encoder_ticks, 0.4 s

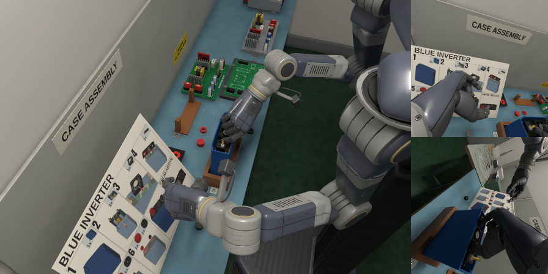R joints -52 -13 20 117 22 -60 -69, 358 3 177, 54 0 -84, 0 100 1, 29, tips 15 16 124, 15 75 126, 6 45 63, -10 42 56, -22 42 51. L joints 42 -4 0 115 55 -86 0, 406 234 252, 20 -74 -65, -96 -27 0, 32, tips 15 -14 124, 15 -79 126, 6 -44 74, -10 -40 66, -22 -39 60. Torso joints 689. Base. Camera 253 622 950, 16 -59 -79, -96 -29 2
1452,1904,2275,3383,2294,1362,1261,29,15,16,124,15,75,126,6,45,63,-10,42,56,-22,42,51,2529,1998,2047,3356,2670,1065,2046,32,15,-14,124,15,-79,126,6,-44,74,-10,-40,66,-22,-39,60,689,0,0,2048

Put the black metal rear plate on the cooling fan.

1455,1921,2278,3409,2288,1321,1270,28,15,17,124,15,76,126,6,43,73,-10,41,63,-21,40,57,2529,1998,2047,3355,2670,1065,2046,32,15,-14,124,15,-79,126,6,-43,73,-10,-40,66,-21,-39,59,689,0,0,2048
